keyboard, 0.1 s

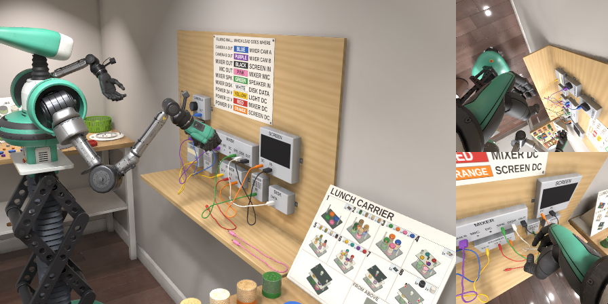R -74 448 1620, 6 86 51, 97 7 -23, 9, tips 17 30 107, 18 64 108, 7 44 74, -10 40 66, -21 39 59. L -495 329 2167, 78 20 -59, 5 -96 -27, 20, tips 15 -29 124, 21 -64 125, 4 -65 125, -12 -65 122, -28 -67 109. Base. Camera 737, 0 28 96, 100 -1 0

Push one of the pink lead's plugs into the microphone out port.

R> x1 B 4 -27 0.0
